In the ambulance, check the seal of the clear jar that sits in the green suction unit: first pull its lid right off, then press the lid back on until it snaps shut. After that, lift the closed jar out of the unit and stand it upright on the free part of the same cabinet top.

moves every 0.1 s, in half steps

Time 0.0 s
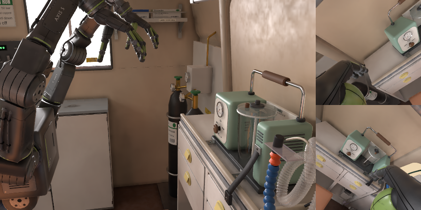C517 R474532460499600500599501516096t515488623i521606624m504606625r487607622l472604602e420541418 L485533552499600501401499484096t515512623i521394624m504394625r487393622l472396602e411540561

R499498501 L499498501
L499500501
R499500501 Le490492513
Re500494486 Le484482520
Re500490483 Le481476526
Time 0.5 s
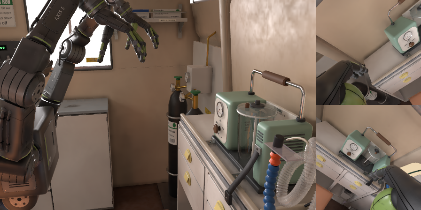C517 R474532461499600500599501516096t515488623i521606624m504606625r487607622l472604602e420540417 L485533552499600501401499484096t515512623i521394624m504394625r487393622l472396602e409538564

Re501488479 Le478474529
Re501486476 Le477470530
Re501482473 Le477466533
Re501480470 Le477464533
R499500501e501478470 L499500501e478462532
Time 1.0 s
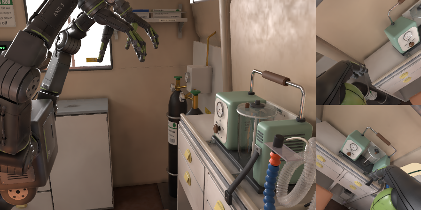C517 R474532461499600500599501516096t515488623i521606624m504606625r487607622l472604602e421536411 L485533552499600501401499484096t515512623i521394624m504394625r487393622l472396602e404529572

Re501478470 Le481462529
Re502478472 Le482462527
Re502478474 Le486462526
Re501476476 L500500500e488464524
Re501476476 Le488462522
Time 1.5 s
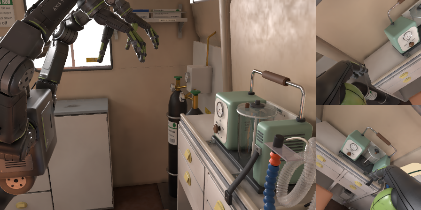C517 R474532461499600500599500516096t515488623i521606624m504606625r487607622l472604602e421529404 L485534552499600501401500484096t515512623i521394624m504394625r487393622l472396602e399519579

Re502476477 Le489462520
Re502476477 L497498500e491462519
Re501476479 Le491462519
R497498500e502476480 Le493464516
Re502480483 L499498501e495468514
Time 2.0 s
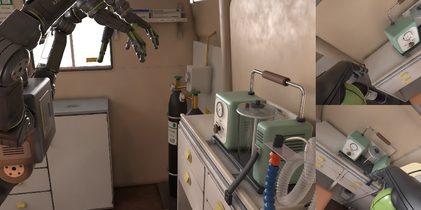C517 R474532461499600500599501516096t515488623i521606624m504606625r487607622l472604602e421523398 L485534552499600501401500484096t515512623i521394624m504394625r487393622l472396602e396509584

Re501482487 Le496474510
Re500486492 L497496500e496480507
R497496500e501488493 Le497484506
Re501492496
hold
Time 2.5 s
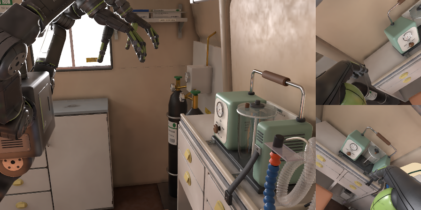C517 R474532460499600500599501516096t515488623i521606624m504606625r487607622l472604602e422519395 L485533552499600501401500484096t515512623i521394624m504394625r487393622l472396602e396503586

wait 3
Ri500501500
Rt500495498i500506497m500503498r500501500
Rt498487494i500514492m500510494r500506497l500503498
Rt500480488i500519488m500513491r500515491l499510493
Rt501482487i500520486m500520486r500517488l499513489
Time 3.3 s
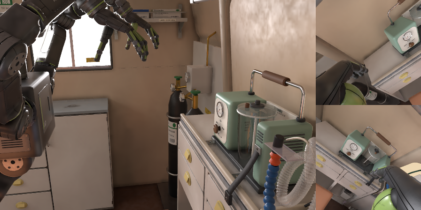C517 R474532460499600500599501516096t514480620i521612622m504612622r487610620l472605602e422519395 L485533552499600501401500484096t515512623i521394624m504394625r487393622l472396602e396503586

Rt499488490i500513488m500515489r500517487l498515487
Rt500494493i500507492m500510492
Rr500506494l499506494
Rl499505495
Rl499504495 Li500499500
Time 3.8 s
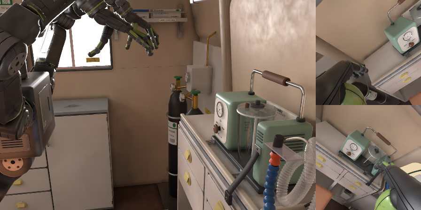C517 R474532460499600500599501516096t515464606i521629607m504630608r487630604l470622587e422519395 L485533552499600501401500484096t515512623i521394624m504394625r487393622l472396602e396503586

Lt500505498i500494497m500497498r500499500
Lt499512494i500487493m500490494r500494497l500497498
Lt499518489i500481488m500486491r500490494l500493495
Lt502520485i500481486m500480485r500481487l498485488
Lt499513490i500486488m500485489r500486489l498484486
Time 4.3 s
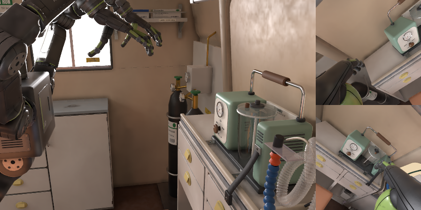C517 R474532460499600500599501516096t515464606i521629607m504630608r487630604l469624585e422519395 L485533552499600501401500484096t515530613i521378615m504379616r487382615l472389598e396503586

Lt500506493i500492492m500490492
Lr500493494
Ll499496495
R501500501503500500500t500505505i500495505m500495505r500495505l502496505
R511510500511504497500e512520484
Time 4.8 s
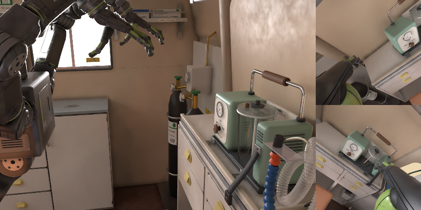C517 R475532461499600501599500516096t515464607i521629608m504629609r487630605l470623586e422519395 L485533552499600501401500484096t515536606i521370607m504370608r487369605l470377585e396503586

R521520498520508494500m500495504e521538473
R528526496528512494500t500503502i500497502m500497502r500497503e523550467 Lt500501500
R534530496532514492500t500503502i500497502e518554464
R537532496532514492500t500498498i500499501r500499501
R535534498531514491500t500502502i500499501
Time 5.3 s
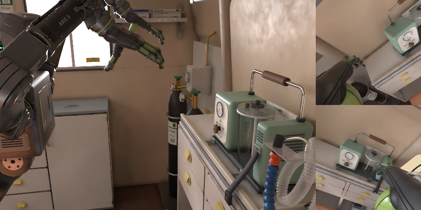C517 R485541461508596528600491502096t515469611i521623613m504624614r487624610l471620590e427532386 L485533552499600501401500484096t515537606i521370607m504369608r487369605l469376585e396503586

R535534498531514491500t500512507i500493504m500495502
R535534501534512491500t500501501i501500500m500500501
R537536499534512491500t500496497i500502499m500501500
R538538498532514492500t500494497
R540538499532514492500t500498499
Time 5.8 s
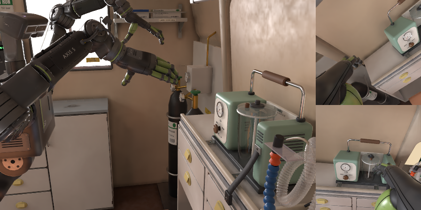C517 R496551461521582554598485485096t515470612i521623613m504624614r487624610l471620590e426545379 L485533552499600501401500484096t515537606i521370607m504369608r487369605l469376585e396503586

R541538500534514491500
R541540500534512491500
R542542502532512492500
R544542500532514492500
R545542502532514492500
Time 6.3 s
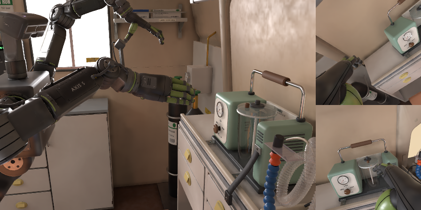C517 R510562461534559573594485469096t515470613i521623613m504624614r487624610l471620590e425556375 L485533552499600501401500484096t515537606i521370607m504369608r487369605l469376585e396503586

R545544502534514491500
R548546502534514491500
R548546502534512491500
R550544503532512492500
R551546502532514492500
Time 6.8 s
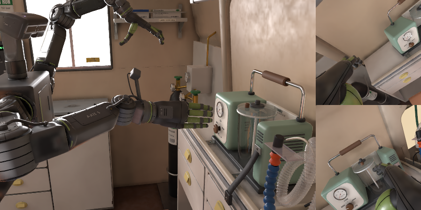C517 R524574462547532582588490454096t515470613i521623613m504624614r487624610l471620590e430564376 L485533552499600501401500484096t515537606i521370607m504369608r487369605l469376585e396503586

R548544504532512492500
R538534503527510492500
R530526504520508494500e524546515 Le499500499
R527522504517508494500e520566516
R527524504518508495500e517584519
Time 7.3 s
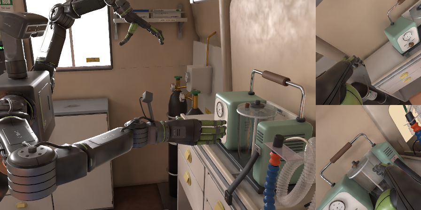C517 R535583463555511583584495445096t515470613i521623613m504624614r487624610l471620590e438577380 L485533552499600501401500484096t515537606i521370607m504369608r487369605l469376585e395502586

R531528502520508497500e515594525
R533532501521508495500e512598531
R523520499515506495500e506570525
R506506500e500530511
hold
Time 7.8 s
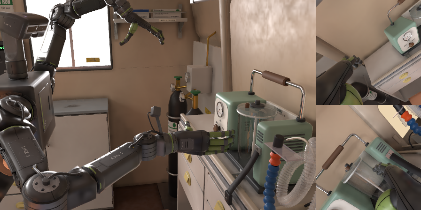C517 R541588462559500581581500441096t515470613i521623613m504624614r487624610l471620590e440596386 L485533552499600501401500484096t515537606i521370607m504369608r487369605l469376585e395503586

hold
hold
R499498501
R511502503t500494494i500506494m500507494r500506494l498505494
R536508506e519526526
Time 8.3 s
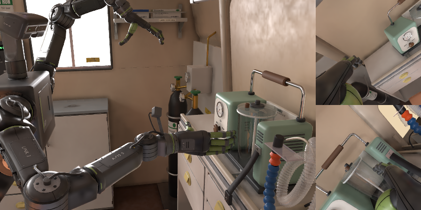C517 R543589463559500581581500441096t515467610i521626610m504627611r487627608l470622587e440596386 L485533552499600501401500484096t515537606i521370607m504369608r487369605l469376585e395503586

R561512508500502500500t500495495m500505495e534538546
R578510511t500498498e541544561
R585502515e548534571
R585500515e550522575
R581496514
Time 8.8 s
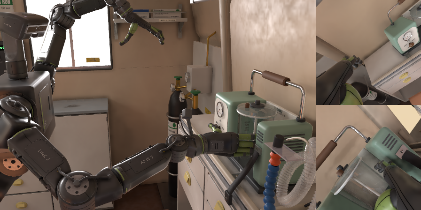C517 R565591466559500581581501441096t515464607i521629607m504630608r487630604l469624585e452605403 L485533552499600501401500484096t515537606i521370607m504369608r487369605l469376585e395503586

R570496514
R558494511
R545494507
R531494505
R513496504
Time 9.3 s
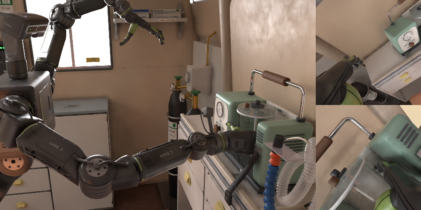C517 R579591468559500581581500441096t515464607i521629607m504630608r487630604l469624585e461601415 L485533552499600501401500484096t515537606i521370607m504369608r487369605l469376585e395503586

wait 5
R497496500
hold
hold
R496496502
hold
Rt500505504i500496504m500495504r500496504l502495505 Lt500495505i500505505m500505505r500506505l502505506
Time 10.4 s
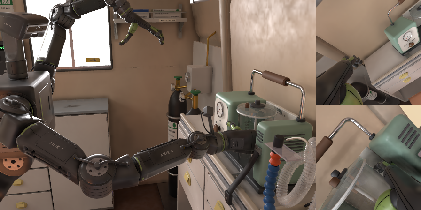C517 R578591468559500580580500441096t515464607i521629607m504630608r487630604l469624585e461600415 L485533552499600501401500484096t515537606i521370607m504369608r487369605l469376585e395503586

hold
Rt500504504i500496504m500496504r500496504l502495506 Li500506505m500505505
Rt500502503i500495504m500496504r500495504l500495505 Lt500497502i500505503m500505503r500504503
Rt500502502i500495504m500496504r500495504l500495505 Lt500497502
Rt500503502i500495504m500495504r500495504 Lt500497502m500501500
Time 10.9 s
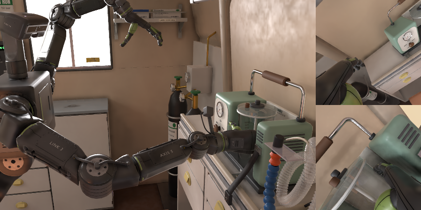C517 R578591468559500580580500441096t515469612i521623613m504624614r487624610l472615594e461600415 L485533552499600501401500484096t515531612i521377613m504376614r487376610l471381590e395503586

Rt500504502i500495504m500495504r500495504l500495504 Lt500491504i500506503m500503501
Ri500495504m500495504r500495504l500496503 Lt500499501i500500501m500500501
Rt500503502i500494504m500495504r500495504l500496503 Lt500494503i500503501m500502501
Ri500494504m500494504r500495503l500493505 Lt500485507i500507503m500505501
Rt500496498i500494504m500494504r500494503 Lt500503498i500499499m501500500
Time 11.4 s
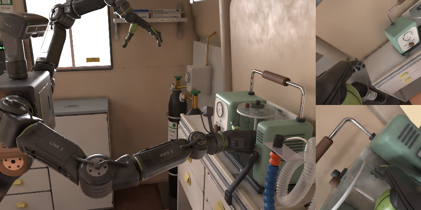C517 R578591468559500580580500441096t515474615i521614619m504616621r488616617l472607600e461600415 L485533552499600501401500484096t515521617i521383616m504380615r487377611l471381591e395503586

Ri500494503m500494503r500494503l500497502 Lt500507496i500495498m500498500
Ri500494503m500494503r500495503l500501499
Ri500499500m500494502r500496503
Rm500494502r500496502
Rm500495501r500495501
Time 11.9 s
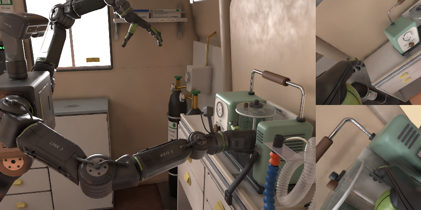C517 R578591468559500580580500441096t515469612i521610622m504607625r488609621l472603603e461600415 L485533552499600501401500484096t514528614i521378614m504378615r487377611l471381591e395503586

Rm500494500r500494501
Rr500494500
Rt500504502i500498501m500499500r500498500l500499501
Rt501520510i500488504m500495501l500498501
Rt502537513i499478505m500489501l500498501
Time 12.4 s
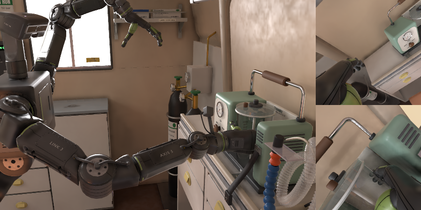C517 R578591468559500580580500441096t515474615i521607623m504603625r488603621l472601604e461600415 L485533552499600501401500484096t514528614i521378614m504378615r487377611l471381591e395503586

Rt502543511i499474504m500484501
Rt502537507i499476503m500481500r500499500l500503499
Rt500544504i499465504m500471498r500491502
Rt497546502r500490502l500501499
Rl500497502
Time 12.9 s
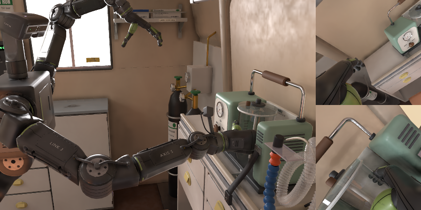C517 R578591468559500580580500441096t519484621i521604624m503602626r487601622l473601604e461600416 L485533552499600501401500484096t514528614i521378614m504378615r487377611l471381591e395503586

Rt494545501m502471497r501493501l499497502
Ri500463503r501492501l499497501
Rt492544501l500498501
Rl500497501
R497496500t490543501m501470497l500497502 L498500493500502500500
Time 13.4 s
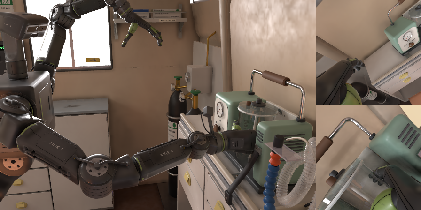C517 R578591468559500580580500441096t519484622i521605624m504603625r487601622l473599605e461600415 L485533552499600501401500484096t514528614i521378614m504378615r487377611l471381591e395503586

R494490500 L499504472500508500500e518508504
R489480500 L500510448499514499500e533514506
R480468498t491542501m502469497r501490502l501498501 L501514429499520499500e545520505
R466464495l501499500 L502516416499522499500e554520496
R442472491 L502516408499524499500e548512479
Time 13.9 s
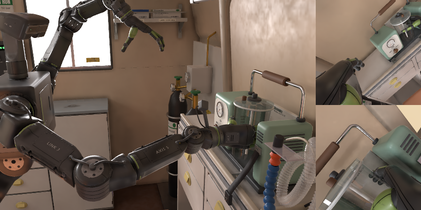C517 R573585467560500580580501440096t517485622i521605623m504603625r488602622l473601604e459599411 L486537534500600500400500500096t514528614i521378614m504378615r487377611l471381591e404506586

R420484488499496499500r501490502l500496502 L502518402499526499500e540504466
R408492484499490499500 L500518401499528499500e537502461
R402492484501484499500 L502518402497528497500e537504458
R396496484500478500500 L505518405497526497500e540506455
R392498486500476500500 L506518406499526499500e541508451
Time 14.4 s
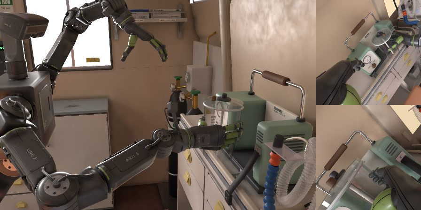C517 R547584463549500587587500451096t516485622i521605623m504603625r488602622l473600605e445599391 L488543507501600499403501526096t514528614i521378614m504378615r487377611l471381591e414507575

R389498489500476500500 L505518405499528499500e541512448
R391502493500480500500e424498447 L503520404497528497500e541516445
R390502494501484499500e423510457 L502520405497526497500e538518442
R391504498500488497500t493542502m502468498r501491502e423506462 L503520409498524496500e538520440
R398504500499490499500e426498468 L505522416500522497500
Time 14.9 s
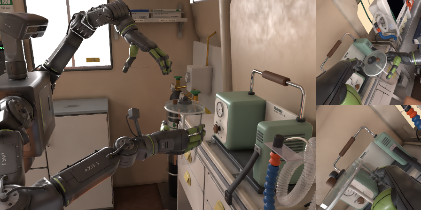C517 R518586461536500593593500464096t516485622i521605623m504603625r488602622l473600605e424598377 L490549480503600498413503549096t514528614i521378614m504378615r487377611l471381591e425511560

R407504502500492500500e430496472 L504526424499520499500e544536451
R414504503501494499500e436494477 L503532436499514499500e547546462
R421504505501494499500e436500483 L504538449499508499500e544548468
R427502505500494500500e438510490 L505538457499506499500e539544471
R435500502e440514496 L502540466e532540475
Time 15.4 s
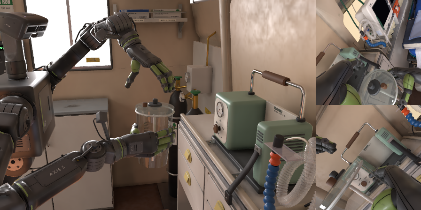C517 R496587461531500595595501469096t516485622i521605623m504603625r488603622l473600605e406598371 L491559464503600497419504558096t514528614i521378614m504378615r487377611l471381591e436522550

R450500500500496497500t494543502r501492501l500496502e452514498 L501532476e522532482
R475498501 L498516490
L497502500
R499496501500500500500
R499498501
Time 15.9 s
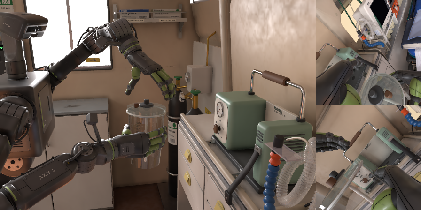C517 R491588461530500595595500470096t517485622i521605623m504603625r488603622l473600605e400599371 L492562462503600497419504558096t514528614i521378614m504378615r487377611l471381591e439526548

hold
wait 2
R497498503 L494496503
R497498506 L494494503
hold
R497496503
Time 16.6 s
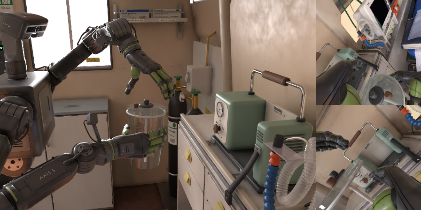C517 R491588461530500595595500470096t517485622i521605623m504603625r488603622l473600605e400600371 L491562462503600497419504558096t514528614i521378614m504378615r487377611l471381591e439526548

hold
hold
L494510503499500501500
L490528504496500502500
L490540504494500500500
L490542504496500502500
